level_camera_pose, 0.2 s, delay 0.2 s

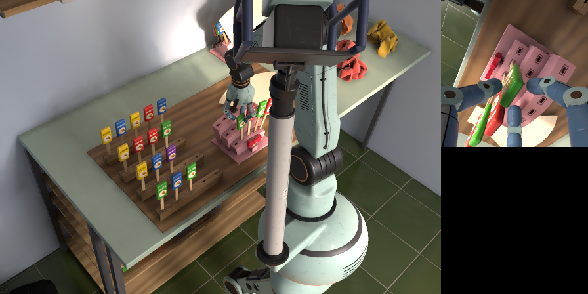R 134 1055 1151, 9 99 6, -69 2 72, 34, tips 0 -25 146, 22 12 146, -21 12 146. Base. Camera 1242, 4 73 69, 100 -6 0
R533764538509599506431502572034t500500500i500500500m500500500 B500500500

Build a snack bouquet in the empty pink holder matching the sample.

R525756538509599506431502572033
